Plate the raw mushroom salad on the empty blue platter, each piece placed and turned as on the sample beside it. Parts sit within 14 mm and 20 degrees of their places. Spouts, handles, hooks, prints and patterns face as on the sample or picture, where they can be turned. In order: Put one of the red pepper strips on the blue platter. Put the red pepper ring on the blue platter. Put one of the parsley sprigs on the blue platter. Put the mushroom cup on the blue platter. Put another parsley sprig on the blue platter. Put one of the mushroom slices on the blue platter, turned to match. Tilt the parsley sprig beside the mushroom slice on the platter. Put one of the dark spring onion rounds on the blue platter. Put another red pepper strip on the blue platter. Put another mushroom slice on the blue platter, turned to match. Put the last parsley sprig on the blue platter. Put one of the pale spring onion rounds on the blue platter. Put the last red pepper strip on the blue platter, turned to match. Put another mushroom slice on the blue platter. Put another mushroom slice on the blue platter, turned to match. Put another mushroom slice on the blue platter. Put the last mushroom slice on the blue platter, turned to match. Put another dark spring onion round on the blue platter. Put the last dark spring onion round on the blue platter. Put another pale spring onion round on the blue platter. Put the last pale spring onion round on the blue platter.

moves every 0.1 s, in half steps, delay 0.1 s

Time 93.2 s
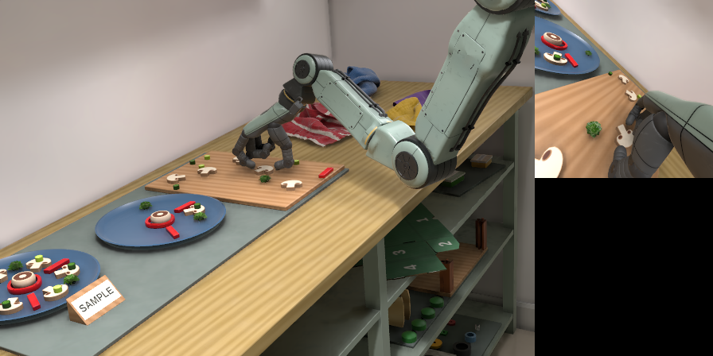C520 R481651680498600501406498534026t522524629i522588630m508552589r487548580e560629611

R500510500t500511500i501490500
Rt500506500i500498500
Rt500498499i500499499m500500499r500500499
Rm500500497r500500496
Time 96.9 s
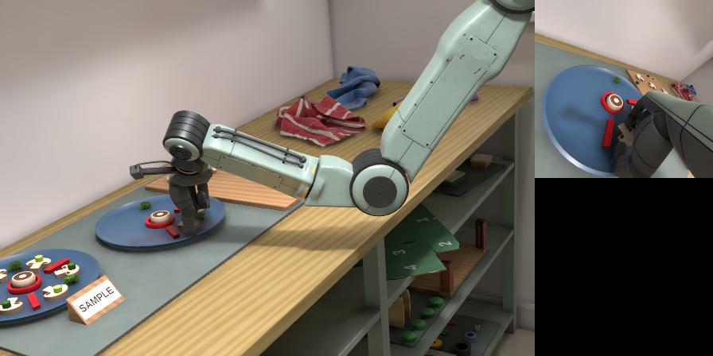C520 R443653609500600502484498599018t522529629i523581631m508552581r487550572e533624574

R500504500t500498500i500501500
R500500500t500498500i500501500
R502492500502500500500t500494500i500506499
R504480500502502500500t499491503i499509499m500500504r500499504
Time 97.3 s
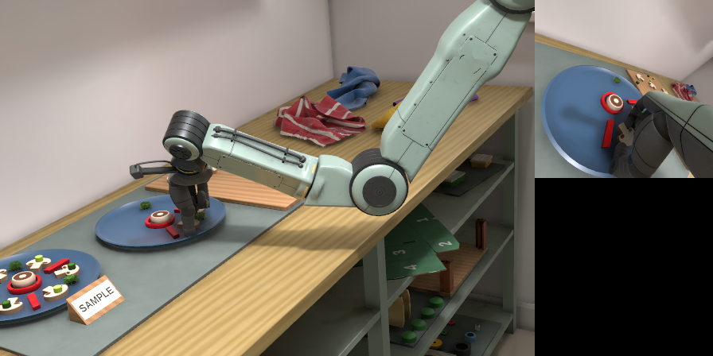C520 R443653609500600501484499599020t522528628i523583631m508552581r487550572e533624574

R511466513502506500500t499494502i499506499m500500506r500499505
R521460532500508500500t499499500i499502500m500500506r500499505
R537470554500512500500t500502498m500500504r500499504
R547482569500514500500
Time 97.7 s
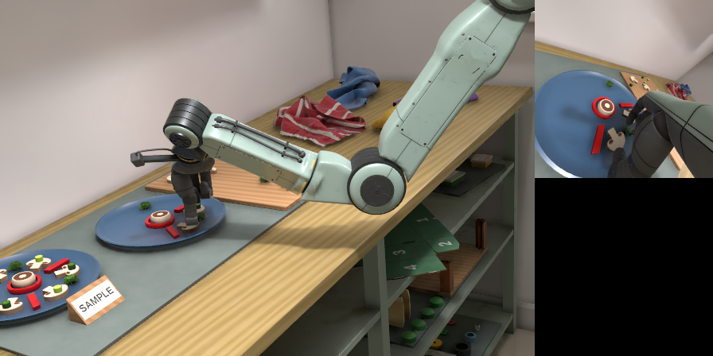C520 R445646612500600502488498599031t522521630i522591630m508552587r487549577e532623575

R553492576500516500500
R555498578500516498500
R555502578500516498500m500500501
R555500578502516500500
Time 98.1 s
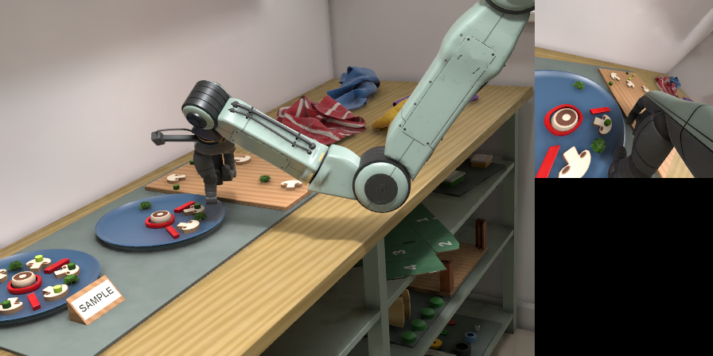C520 R456644628500600502500498600029t522523629i522590630m508552589r487548579e536626582

R555500578502516500500
R555500578500516498500
R553500578500514498500
R551500575502514500500
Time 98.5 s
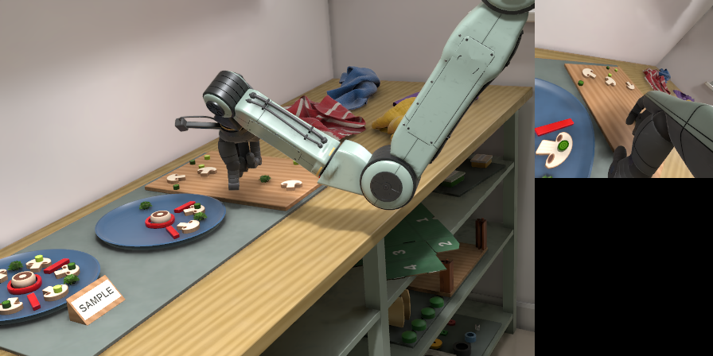C520 R469644646500600502512498599029t522523629i522590630m508552590r487548579e541627589

R548502567502516500500
R539504556500516498500
R526504539
R516504522
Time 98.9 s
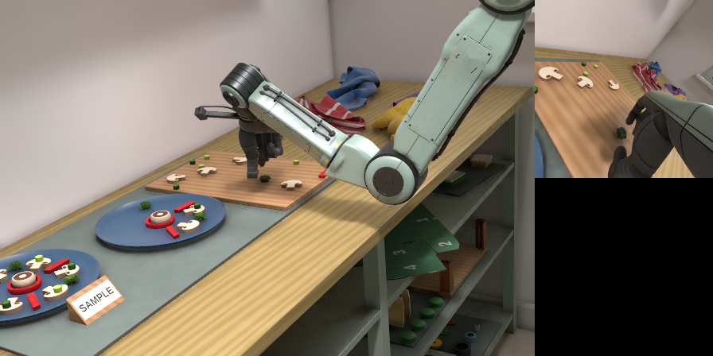C520 R479644660500600502523498597029t522523629i522590630m508552590r487548579e544628595

R507504509502500500500
hold
hold
hold
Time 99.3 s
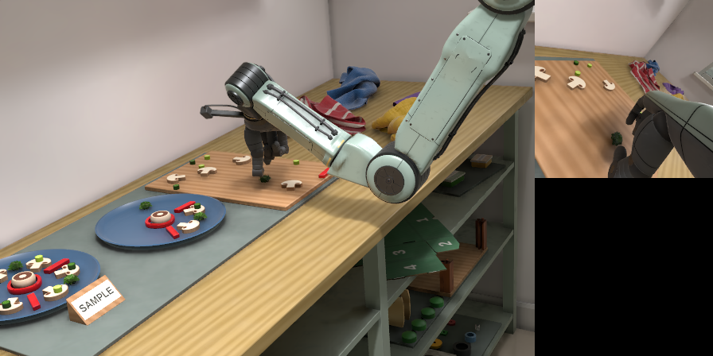C520 R481645663501600502524498597029t522523629i522590630m508552590r487548579e545628596

R500508500500502500500t500501500i500498500
R500518500t501505500i501494500
R500522500500502500500t500508500i501491500
R500520500t500510500i501490500
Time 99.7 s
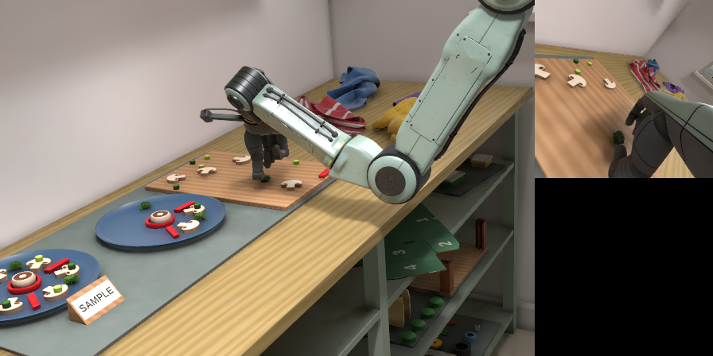C520 R481648663501600502525498597024t522526629i522586630m508552590r487548579e546628595

R500518500t500509500i501495500
R500518500i500495500
R500514502t500495500i500499500m500500498r500500499
R500510500t500494500i500499500m500501500r500500501
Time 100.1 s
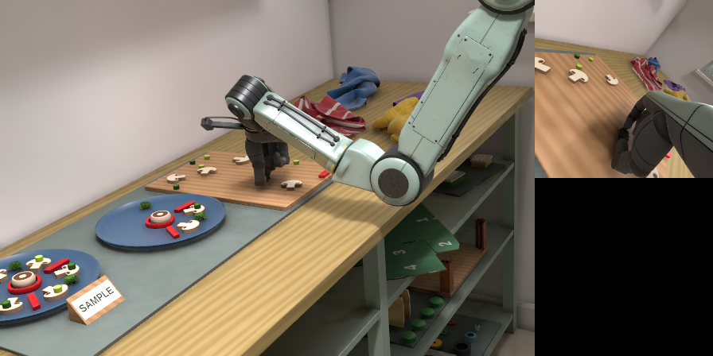C520 R481652663501600502525498597010t522536629i523578630m508552590r487548579e547629595

R500508500t500497500i500499500r500501500
R500506500m500500499r500500498
Rm500499500r499500500
R500500500t500504500r500500501
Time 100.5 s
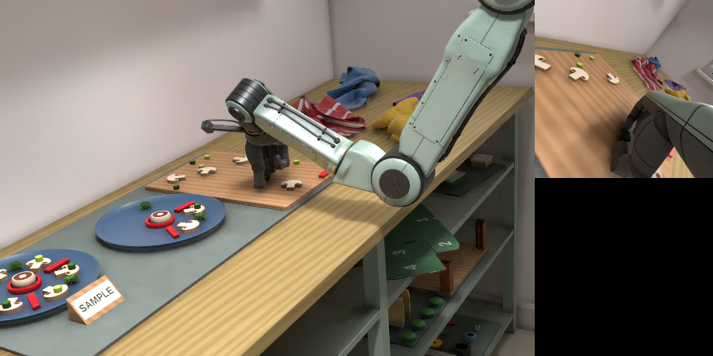C520 R481653664501600502525498597014t522531629i523577630m508553589r487549578e547629594

R500494500t500501500i500499500m500500501r500500501
R498486500t500501500m500500498r500500498
R494472495500494500500i500498499m500500497r500500497
R487462487500488500500t500501499m500500497
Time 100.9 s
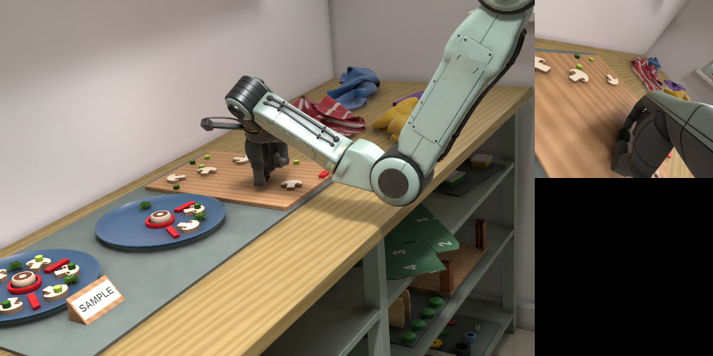C520 R480650663501600502524498597012t522533629i524576630m508552587r486549578e546629595

R470464473500478500500m500500498r500500498
R456470461500470500500t500501500
R446482453500466500500m500500499
R443494448500464500500
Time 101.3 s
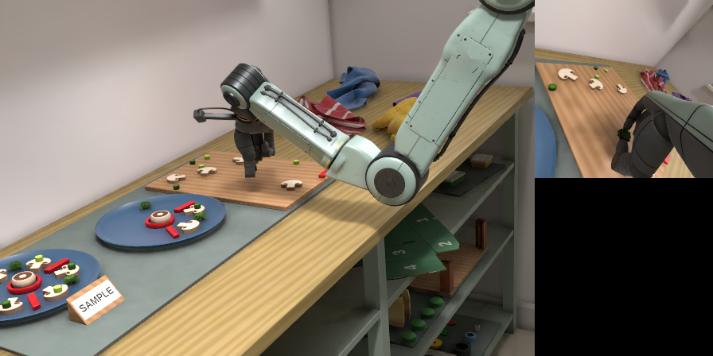C520 R473644657500600503507497600011t522534628i524575630m508552586r486549576e544628593

R443500446500464500500
R443502446500464500500
R441500446500464502500
R441500446498464502500
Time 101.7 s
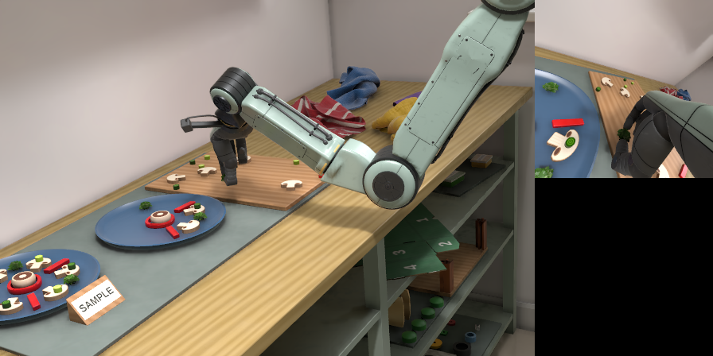C520 R460643645500600503479497598011t522534629i524575630m508552585r486549576e542628589

R443500446498464502500
R443500448500464502500
R441500448500464502500
R441498448500464500500
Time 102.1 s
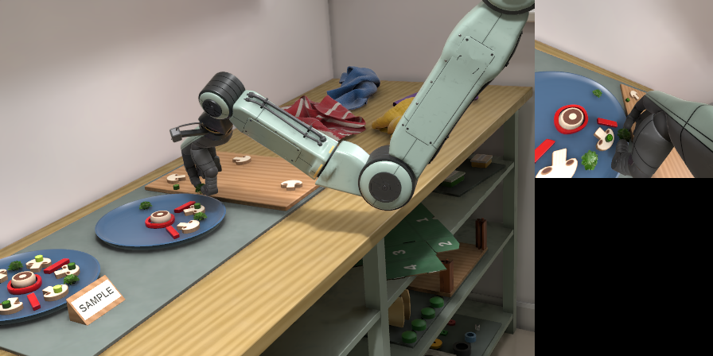C520 R447644633499600503453497588011t522534629i524575630m508552585r486549576e540627586

R443498448500464502500
R443500448498464502500
R443500448498464502500
R441500448500464502500
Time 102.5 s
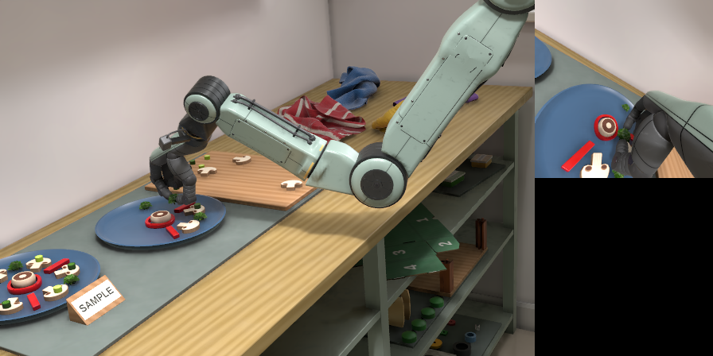C520 R434643622499600502431498572011t522534629i524575630m508552585r486549576e535625584

R441500448500464502500
R443500448498464502500
R447512451498464502500i500501501m500500505r500500504
R450526455500466502500t500502499i500499500m500500503r500500503
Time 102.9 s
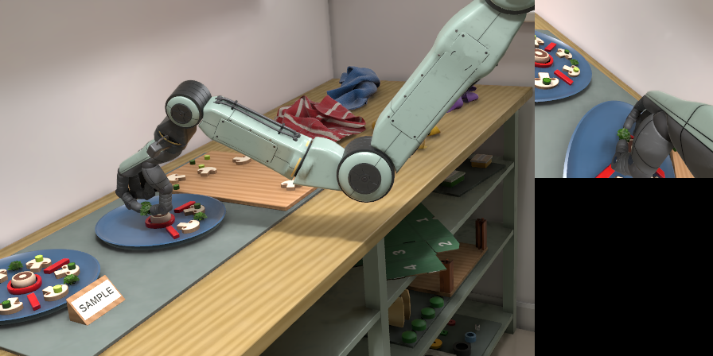C520 R421644610498600502414498550011t522534629i524575630m508552585r486548576e530621583

R465536468500476502500i500499500m500501500r500501500
R479540484498488502500m500500497
R492534495t500501500r500500498
R498522500i500499500
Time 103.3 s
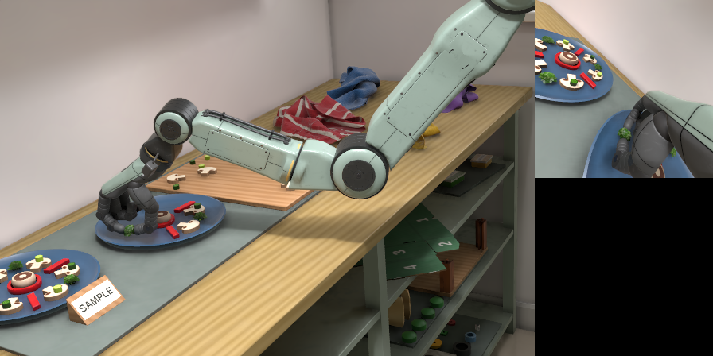C520 R414652604498600501407498536009t522536628i524575630m508552586r486549577e527619582

R502512500500500500500m500500499r500500499
hold
hold
Ri500501500m500500501r500500501
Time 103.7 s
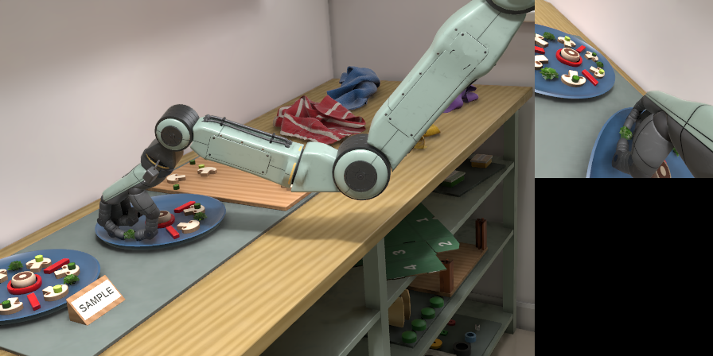C520 R415654604498600501407498536008t522536628i524575630m508552585r486549576e527619582

hold
Rm500500502
hold
R500500502r500499501
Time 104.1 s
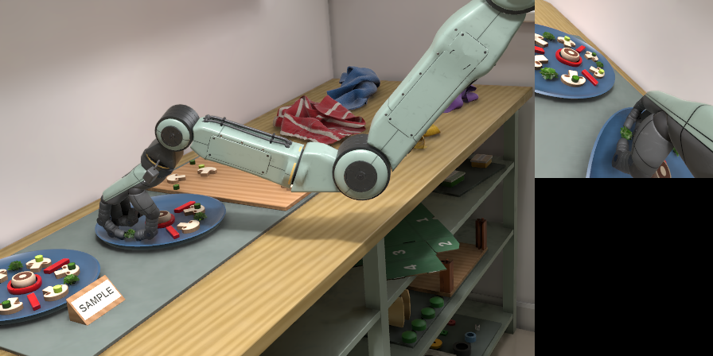C520 R415654604498600501407498536009t522536628i524576630m508552587r486549577e528619582

hold
Rm500500501r500500501
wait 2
R500498500t500499501i500501500
Rt500496501i499504500m500500501r500500501
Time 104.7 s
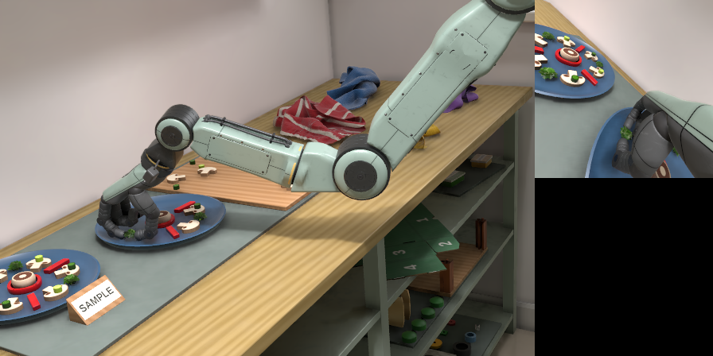C520 R415654604498600501407498536008t522536628i524576630m508552588r486549578e528619582

Rt500493500i499507500m500500502
Rt500493500i499507500r500500502
Rr500500501
hold
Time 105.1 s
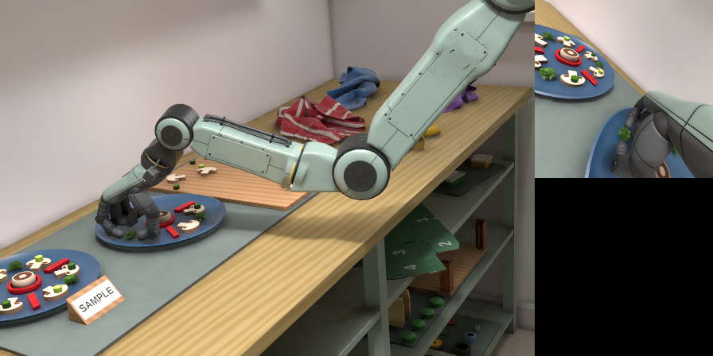C520 R415654604498600501407498536019t522529628i523583630m508552589r486549579e527619583

Ri500501500
hold
hold
hold
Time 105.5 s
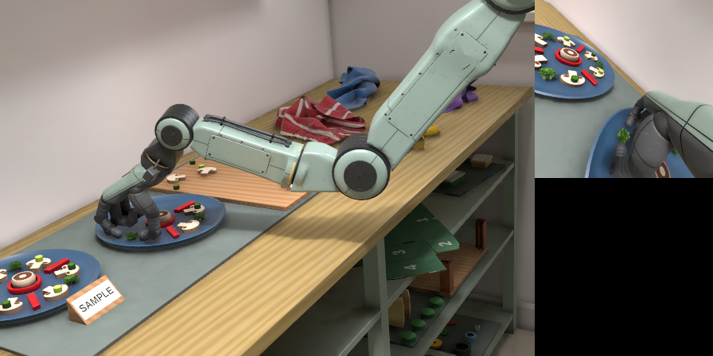C520 R415654604498600501407498536021t522528629i522585630m508552590r486549580e527619582

R500494500
R500486500
R501472508
R508460525500498500500
